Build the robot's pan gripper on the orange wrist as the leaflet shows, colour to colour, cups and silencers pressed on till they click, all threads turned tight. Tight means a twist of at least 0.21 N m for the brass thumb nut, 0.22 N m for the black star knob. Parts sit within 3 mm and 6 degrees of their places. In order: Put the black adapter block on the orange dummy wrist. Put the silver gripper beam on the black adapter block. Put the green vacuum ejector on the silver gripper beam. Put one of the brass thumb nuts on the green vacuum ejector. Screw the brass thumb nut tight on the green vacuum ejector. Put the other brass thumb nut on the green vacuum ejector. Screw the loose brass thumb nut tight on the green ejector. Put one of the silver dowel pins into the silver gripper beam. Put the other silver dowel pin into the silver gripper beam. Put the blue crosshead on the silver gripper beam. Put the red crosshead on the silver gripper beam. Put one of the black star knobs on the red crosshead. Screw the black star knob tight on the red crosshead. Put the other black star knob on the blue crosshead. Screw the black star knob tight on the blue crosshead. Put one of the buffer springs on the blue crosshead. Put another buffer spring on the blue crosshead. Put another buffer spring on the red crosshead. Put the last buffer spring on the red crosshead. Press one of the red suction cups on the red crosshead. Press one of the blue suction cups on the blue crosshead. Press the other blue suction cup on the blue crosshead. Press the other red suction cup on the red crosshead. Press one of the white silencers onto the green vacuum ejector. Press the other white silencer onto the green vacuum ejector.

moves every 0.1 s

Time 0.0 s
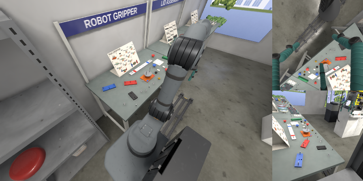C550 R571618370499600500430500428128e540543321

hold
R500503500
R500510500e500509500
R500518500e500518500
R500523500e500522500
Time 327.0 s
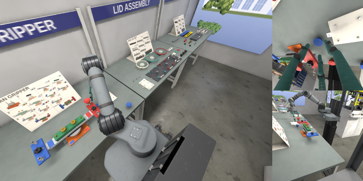C550 R416677366487591460535542584062e446578351

R497518492
R498511495
R499505498
hold
hold
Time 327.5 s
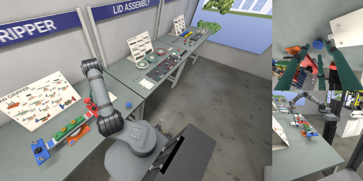C550 R415683364487591461535541584062e445580350

hold
hold
R499508498
R498515494
R497517492
R497516493
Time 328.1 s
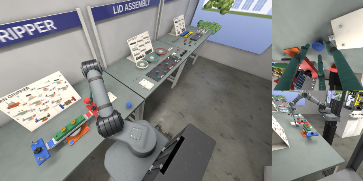C550 R414688362487591461535541584062e444582350

R498515494
R498512495
R499507497
R500503498500500500476
hold
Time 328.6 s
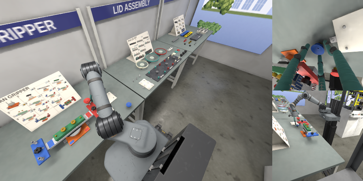C550 R413693361487592463535540585060e442584350

R499503497
hold
hold
hold
hold
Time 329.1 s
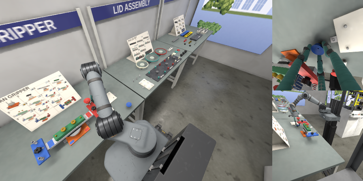C550 R414693360487592462535540585046e442585350

hold
R502489505
R504475510
R506461515
R506454516
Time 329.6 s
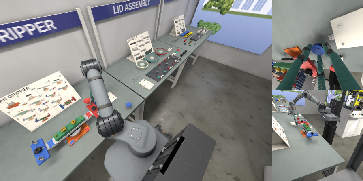C550 R415683364487592462535540585046e445579350

R503450510e509480494
R500449502
R497449495
R494450490
R489459481
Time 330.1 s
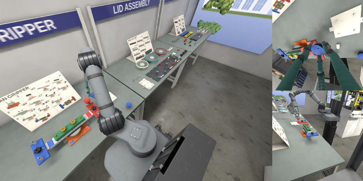C550 R415655364486592463535540585046e449566343

R484470473
R483484472
R487496478
R493501489
R498500497
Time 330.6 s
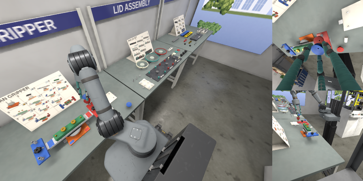C550 R408647353487592462535540585046e446561334

hold
hold
B500501500
B500505500
B499514500
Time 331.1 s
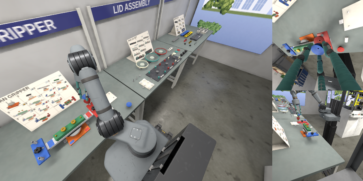C550 R408647353487591462534541585046e446561333

B499524500
B499534500
B499543501
B499550501
B498556501
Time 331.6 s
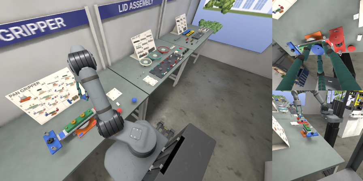C550 R408647353487591462534541585046e446561333

B498561500
B498565500
B498567501
B498567501
B498567501
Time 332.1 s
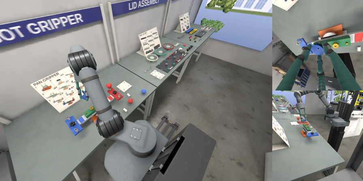C550 R408647353487591462534541585046e444561331

R500500500 B498565501
B498561501
B498554500
B499548500
B499541500
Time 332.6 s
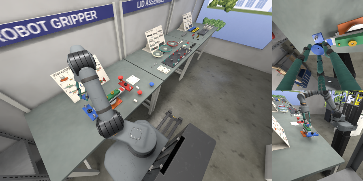C550 R408647353487592462534540585046e446561334

B499533501
B500524501
B499514500
hold
hold
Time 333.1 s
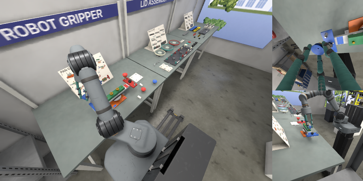C550 R408647353487592462535540585046e447561334

hold
hold
hold
hold
hold
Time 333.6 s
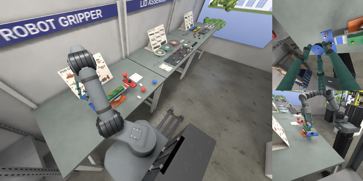C550 R408647353487591462534540585046e446561334

R503508501
R505515501
R505514502
R504509502
R502505501
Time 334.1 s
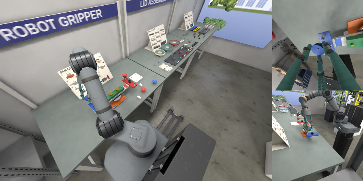C550 R410653353487591461535541585046e446562335

hold
hold
hold
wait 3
R499503505499500500500
R498507510498500501500
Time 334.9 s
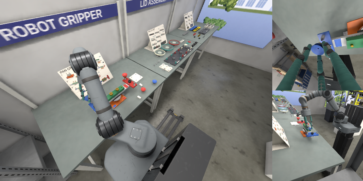C550 R410654354487591461535541584046e446563336

R499508509
R500508504
R500506500
R500505499
R500504500
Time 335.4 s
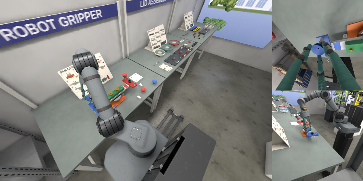C550 R409657357486591460534542584046e445566340

R500506500
R500507500
hold
hold
R500500500
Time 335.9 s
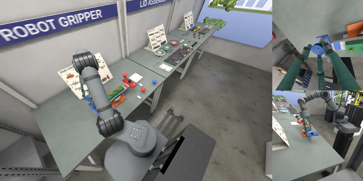C550 R409657357485591460534542584046e445566340

R500493499
R500489493501501499500
R502489489
R502493491501500499500
hold
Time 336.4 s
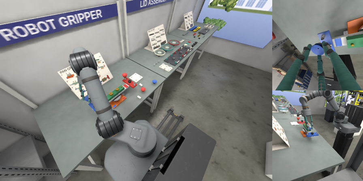C550 R410653353486591462535540584046e446562335

hold
hold
hold
hold
hold
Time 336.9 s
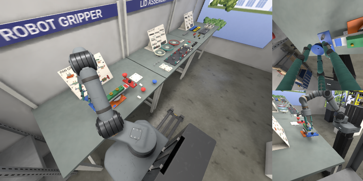C550 R410653353487591462535541584046e446562335

hold
hold
R499503506499500501500
R497506511
R498508510499500501500
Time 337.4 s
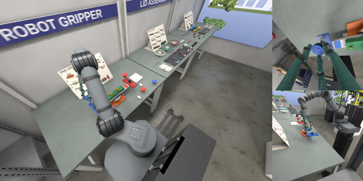C550 R409654356486591461535542584046e446564338

R499508504
R500506501
R500505499
R500505500
R500505500
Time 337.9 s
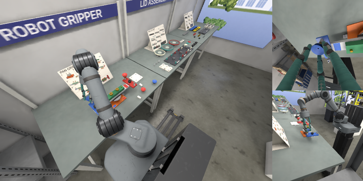C550 R409658357486591460535542584046e446566340

R500503500
hold
hold
R500502500
R500505500
R500506500
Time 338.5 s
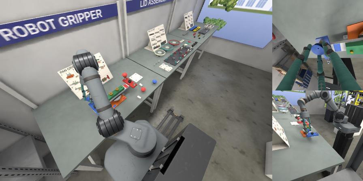C550 R409659357485591460535542584046e445567340

R500508500
R500510500
R500512500
hold
hold
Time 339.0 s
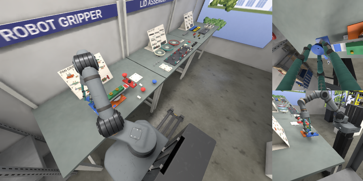C550 R408660357485590460535543583046e445567341

R500508500
R500504500
R500501500
R500498500
R500497500
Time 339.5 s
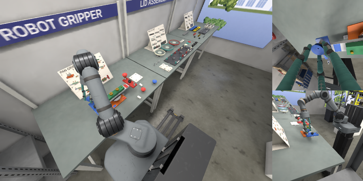C550 R409660357485590460535543584046e446566340

hold
hold
R500497500500499500511
hold
hold
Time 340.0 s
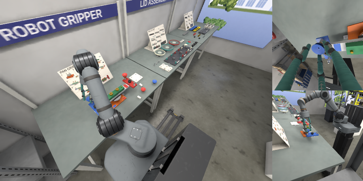C550 R409659357485590460534543584053e446566340

hold
hold
hold
hold
hold
R502488505
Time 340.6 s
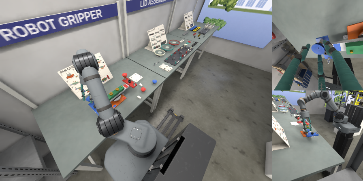C550 R409658357485590460534543584057e446566340

R506475511500500499505
R515470515501500499500
R525476515502500499500
R536488518503501499500
R544499521504500499500
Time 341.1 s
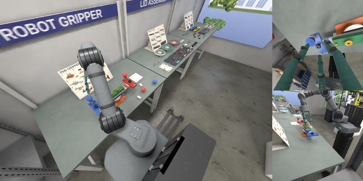C550 R420647365486592464535539585062e453561341

R548505523504500498500
R548506523504500498500
R548505524504500498500
R549505523504500498500
R547505523504500498500
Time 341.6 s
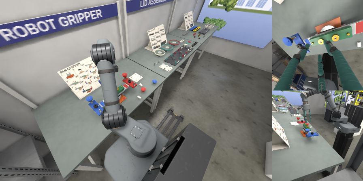C550 R448650378489595472536531588062e466559345

R547505523504500497500
R548506523504500497500
R548506523505500498500
R547505523505500498500
R547505523504500498500
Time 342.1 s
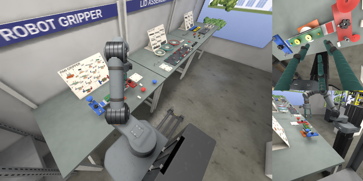C550 R472653390492597479537523590062e478559351

R548505523504500498500
R547505523505500498500
R547505523505500498500
R548505523505500498500
R547507523505500498500
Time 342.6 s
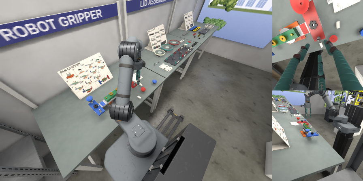C550 R501656404495599487537514592062e492562359

R547511522505500498500
R544517521504500498500
R542522521504500498500e523519515
R540527520505500498500e522522514
R538530519505500498500
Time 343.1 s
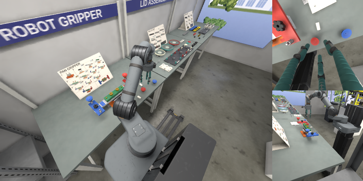C550 R524667415498600494538506592062e506571367

R538531519504500498500
R535529518504500499500
R528523514504500499500
R519515510
R508507505
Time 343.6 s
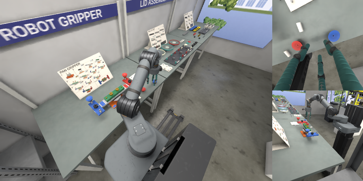C550 R539680423499600499538501593062e518583374

R501503502
hold
hold
B501499500
B501490500
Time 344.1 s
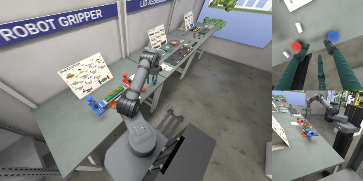C550 R540680423500600500538501593062e518583374

B500475500
B501462500
B501458499
R501501502500500500500 B501465499
B501480500
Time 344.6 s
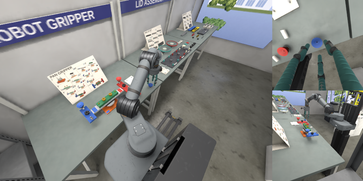C551 R539680423500600499538501593062e516583372

hold
hold
hold
hold
hold
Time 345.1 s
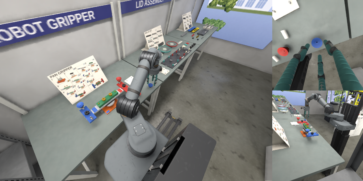C550 R539680423500600500538500593062e518583374

hold
hold
hold
hold
R500500499
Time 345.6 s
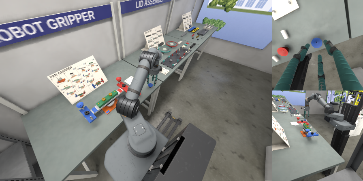C550 R539680423500600500538500593062e518583374

hold
R499500499
hold
R500500500
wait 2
R498508502
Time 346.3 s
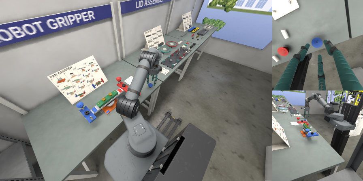C550 R539680423500600500538500593062e518583374

R495517505
R495520505
R498518503
R499515501
R499512500
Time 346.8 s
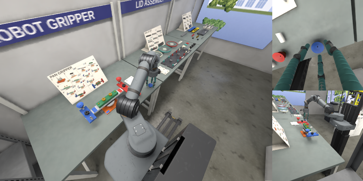C550 R538689424500600500538500593062e517589376

R500508500
hold
hold
R500499500500500500476
hold
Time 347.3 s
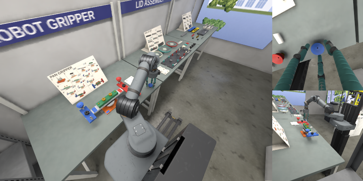C550 R538691424500600500538500593062e518590377

hold
hold
hold
hold
hold
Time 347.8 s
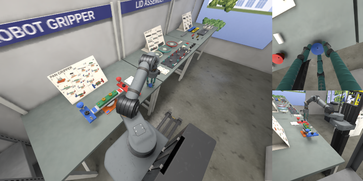C550 R538691424500600500538500593047e518590377

hold
hold
hold
R495487496
R489475490
R477472478
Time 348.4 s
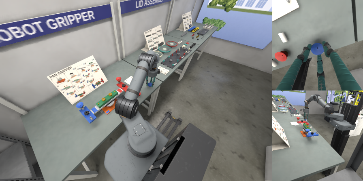C550 R535685422500600500538500593047e515585374

R467475469
R463477466
R463479465
R463479465
R463479465
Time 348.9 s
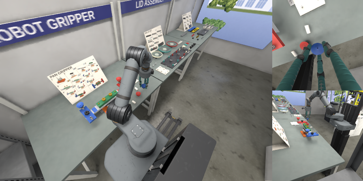C550 R519674407500600501538499593047e499567357

R462479465
R462481465
R461484464
R460487463
R459489462
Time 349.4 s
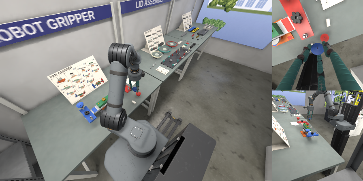C550 R496663385500600501538499593047e484555338

R459492462
R459493462
R460493463
R460493463
R459494463
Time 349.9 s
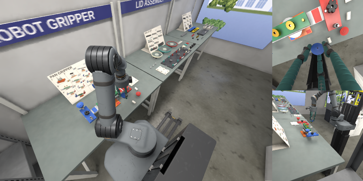C550 R474659364500600500538499592047e471549318

R459494463
R460493463
R459493463
R459493462
R460493463
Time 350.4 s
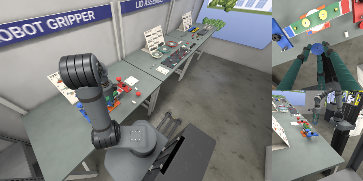C550 R454656346501600500538500592047e463545299

R460493463500500501500
R461494464
R463494466
R469495472
R475496478
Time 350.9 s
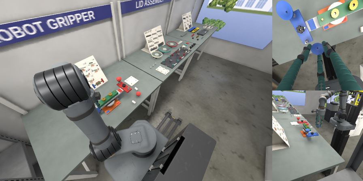C550 R432652325501600501538499592047e459544286

R482497485
R490498490
R495499495
hold
hold
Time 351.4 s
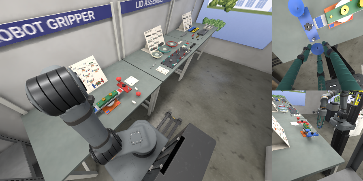C550 R426651320500600500538500592047e458545283

hold
hold
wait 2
R490502503
R482505506
R484508505
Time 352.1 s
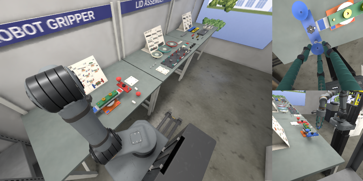C550 R422652322501600500538500593047e455546286

R491509503
R497507501
R500506500
R500506500
R500505500
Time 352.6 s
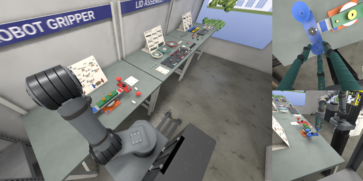C550 R420656322500600500538500592047e452547288

hold
hold
R500500500
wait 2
R500502500
R500505500
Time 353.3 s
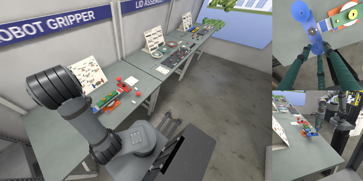C550 R420657322500600500538500592047e452547289

R500506500
R500507500
R500510500
R500511500
R500511500500500500500
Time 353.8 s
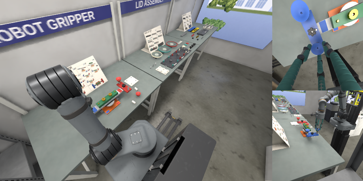C550 R419658322499600500538500592047e451548289

hold
R500507500
R500503500
R500499500
R500497500
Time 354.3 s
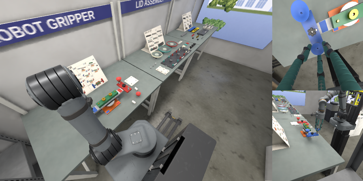C550 R420658322499600500538500592047e452547288

R500496500
hold
hold
R500496500500500499511
hold
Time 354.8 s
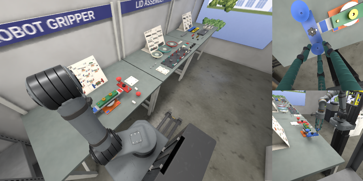C550 R420658322499600500538500592048e452547288

hold
hold
hold
hold
hold
R503487502500500500504
